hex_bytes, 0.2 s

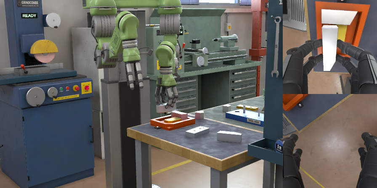R -34 244 1481, 10 99 -6, 12 -7 -99, 126, tips 18 -74 147, 18 74 147, -18 74 147, -18 -74 147. L 109 381 1689, 1 100 0, 64 0 -77, 21, tips 18 18 146, 18 -19 146, -18 -19 146, -18 18 146. Base. Camera 476, -1 19 98, 100 3 0

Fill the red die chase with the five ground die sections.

8008008008008008000008008008008008008008008008008008008007DC7B48658157F4837F33800800800800800800800800800800800800800800800
